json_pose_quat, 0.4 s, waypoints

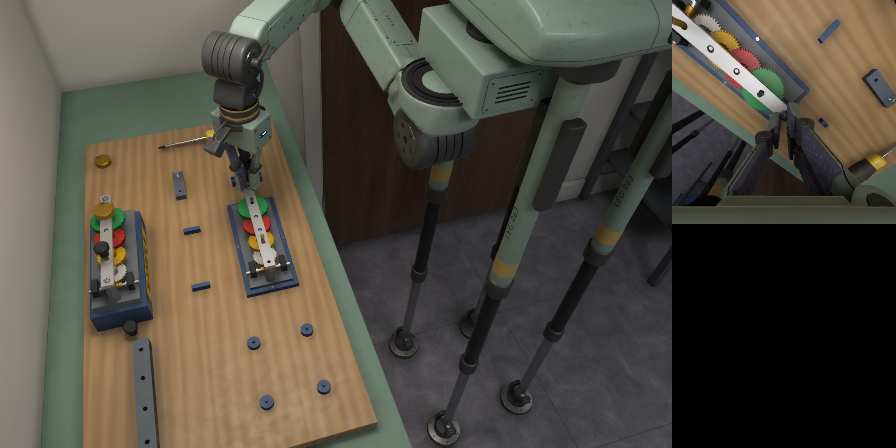R 538 -86 94, 0 0 -100, 65 -76 0, 7. Base. Camera 634 658 791, -22 -63 -74, -95 33 1
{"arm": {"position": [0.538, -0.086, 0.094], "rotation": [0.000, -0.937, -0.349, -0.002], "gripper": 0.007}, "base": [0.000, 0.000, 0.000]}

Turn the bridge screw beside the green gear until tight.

{"arm": {"position": [0.537, -0.079, 0.094], "rotation": [0.000, -0.991, 0.136, -0.001], "gripper": 0.000}}
